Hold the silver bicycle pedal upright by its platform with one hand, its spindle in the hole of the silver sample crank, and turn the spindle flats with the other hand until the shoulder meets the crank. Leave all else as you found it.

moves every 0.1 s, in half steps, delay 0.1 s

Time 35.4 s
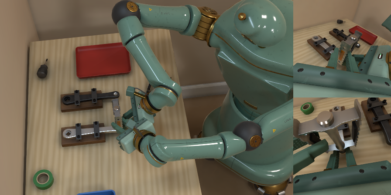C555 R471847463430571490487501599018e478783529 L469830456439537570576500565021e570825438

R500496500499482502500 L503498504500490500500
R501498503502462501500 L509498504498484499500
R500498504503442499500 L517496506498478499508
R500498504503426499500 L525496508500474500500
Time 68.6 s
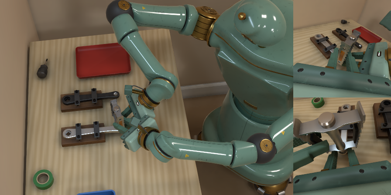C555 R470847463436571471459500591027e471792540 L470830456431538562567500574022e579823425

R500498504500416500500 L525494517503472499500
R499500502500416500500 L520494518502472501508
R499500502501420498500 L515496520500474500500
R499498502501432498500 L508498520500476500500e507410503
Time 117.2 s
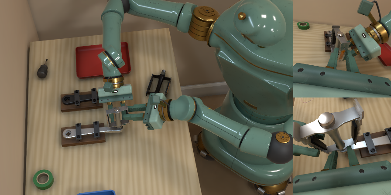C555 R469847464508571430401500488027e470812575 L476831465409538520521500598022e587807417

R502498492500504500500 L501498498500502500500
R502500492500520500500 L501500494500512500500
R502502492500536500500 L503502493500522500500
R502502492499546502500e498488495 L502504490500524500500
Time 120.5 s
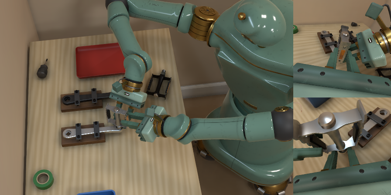C555 R470848464475572435406499535027e469809569 L475831460416537540543500590023e587787425

R497496501498432499500 L501496521502466501500
R497496501498444499500 L499498515502470501508
R500496500498466499500 L500498509500482500500
R500498500498486499500 L500498504500492500500
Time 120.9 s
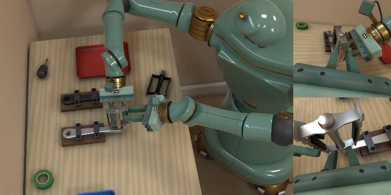C555 R469847464507571430400500491027e470812575 L475831464410537521522500598022e588791423

L502498501500498500508
hold
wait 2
R501500498500500500481
hold
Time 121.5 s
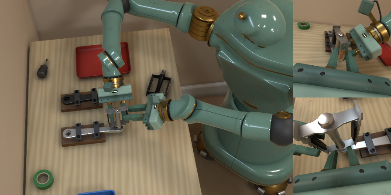C555 R469847464509570429401500488027e470812575 L475831465409538519521500598022e587791423

R502500496
hold
R503498495500508500500 L501498498500504500500
R503498495502526501500 L503500493500516500500
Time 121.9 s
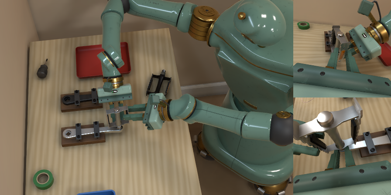C555 R469847465509570430401500487015e470813575 L475831465409538519521500598022e587791423

R503500495501546503500e500482496 L503500488502526501500
R503500493499562502500 L502500481502530501500
R503500493497570501500 L498500477500532500500
R503500493497578501500 L493500477500532500500
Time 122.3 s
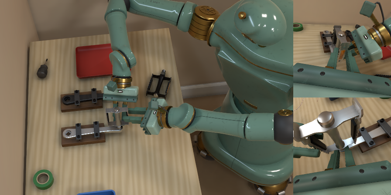C555 R470847465488571431402500518015e470810574 L476831463414537534537500593022e588788423

R502498492496580503500 L487502476500530500500
R501498489496580503500 L483502481500528500508
R501498489496580503500e503440373 L477502487501528498500
R498498490496580503500e518430369 L475504492501528498500e457554526
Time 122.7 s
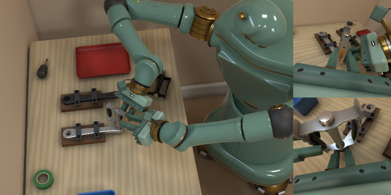C555 R471848464451572450428500570015e468803557 L474831458424537554558500582023e584788427

R498498490496578505500 L475504497500528500500e455568529
R497498492496564505500 L479504499500522500500e455568534
R496498494496546503500 L483504503500516500508e465558536
R495498496496526503500 L491502505500508500508
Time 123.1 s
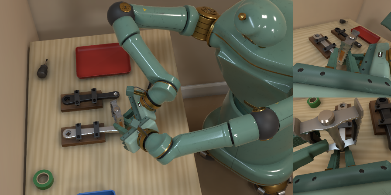C555 R472848464432571484476499597015e474789532 L470831456436537567573500569022e575801434

L496502505
hold
hold
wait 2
R495496497501502503512
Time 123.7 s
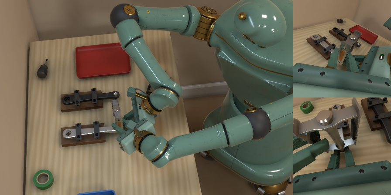C555 R472848463430571490487501599015e476787529 L469831456439537570576500565021e572805437

hold
hold
hold
R499498502503498499500 L498502504498496499508
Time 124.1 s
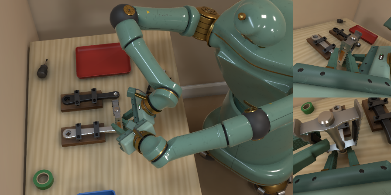C555 R471848463430570490486501599027e476787528 L469831456439537570576500565021e572805437

R499498502503482499500 L503502504500490500500
R499498502503462499500 L511502505500484500500
R499498502503440499500 L521498508500478500500e550450446
R498498504501424498500 L526496510500474500500e554454448
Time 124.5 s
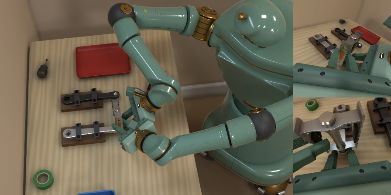C555 R471848463433571477467500594027e471794539 L470832456433537565570500572021e578798430

R498498504501418498500 L527494513500472500500e548460459
R498498504500416500500 L525492517501472498508
R499498502500416500500 L521492521503472499500
R501498503500416500500 L516494523502472501500
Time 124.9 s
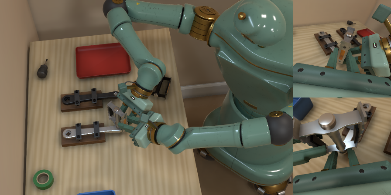C555 R470848463454571447425500566027e468804559 L474831458423537551555500583023e585792424

R499498502501418498500 L510494525500468500500
R498496504501422498500 L507496523500464500500
R497498501498434499500 L502498519500466500500
R496496498498448499500 L500498513502472501500
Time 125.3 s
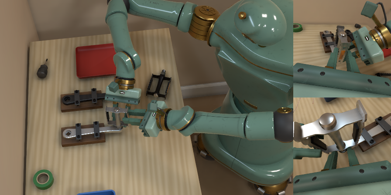C555 R470847464495572430400500507027e470811575 L476831463412537528531500595022e588787425

R499498497498468499500 L500498509500484500500
L500500504500494500500
hold
L502500501500500500508
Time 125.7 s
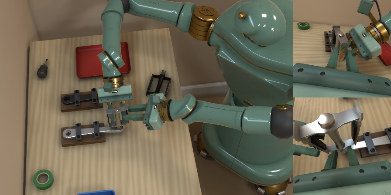C555 R469847464509571430401500488026e470812575 L476831465409537519521500598022e587786426

hold
R502500496500500500485
R501500494
R502500492500502500500
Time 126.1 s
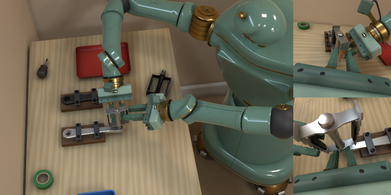C555 R469847464509571430401500488018e470812575 L476831465409537519521500598021e587786426

R502500492500518500500 L503500495500510500500
R502502492500538500500 L503500488500522500500
R502502492499558502500 L501500483500530500500
R502502492499570502490e493476472 L499500479500534500500
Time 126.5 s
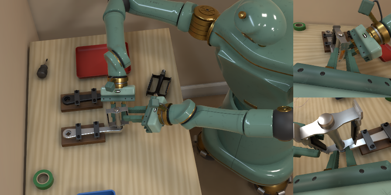C555 R470847464496571430400500506019e470812575 L476831464412537529532500595022e588787424

R502502492497576501500 L495500478502532501500
R500502491497578501500 L492500476500528500500
R500500491497580501500 L484502479501526498508
R498500490496582503500 L477502483501526498500
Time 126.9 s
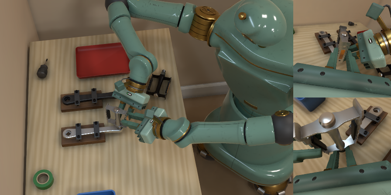C555 R471847464459571443419500559019e469806565 L476831459422537550554500584023e587790423

R498500490496582503500e510438372 L473504487500526500500
R496500489495580502500e526430371 L472504493500528500500
R495500493495570502500e534442392 L474504499500526500500
R494500495496556503500 L479504503500520500500
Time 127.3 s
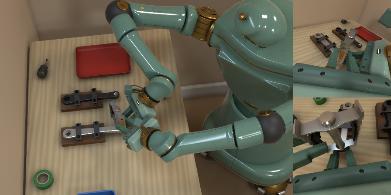C555 R471848464434571477467499594018e471793540 L471831456434537565570500571022e579798429

R494498495496534503500 L489502504500510500508
L496502503500504500508
R495498497501506503500 L496502505500498500500
hold
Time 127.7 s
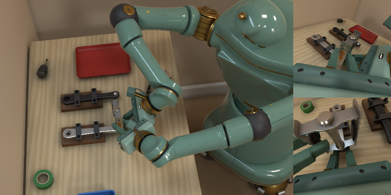C555 R471848463430571490486501599018e476787529 L469831456440537570576500565021e572806436

R494498499
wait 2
R496498498501502503510
R498498499501500503509
R500498500502484501500 L501502503498492499500
